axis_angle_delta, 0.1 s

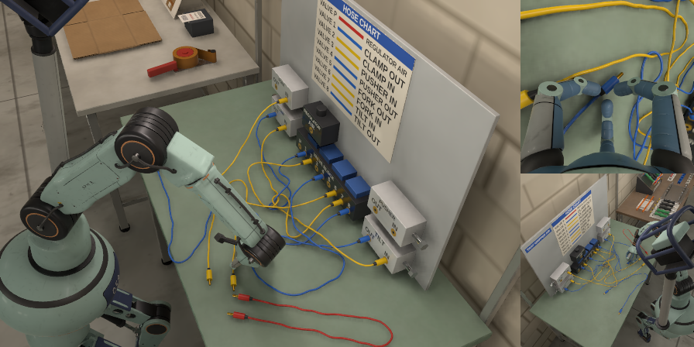R 420 18 13, -17 56 -81, 72 63 29, 22, tips 0 -19 133, 16 10 132, -17 10 132. Base. Camera 447 -811 1105, 1 72 -70, 100 -2 0

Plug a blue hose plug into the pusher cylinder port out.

position: 0.0 0.0 -0.6; gripper: 2.2; thumb: 0.0 0.0 0.0; index: 0.0 0.0 0.0; middle: 0.0 0.0 0.0
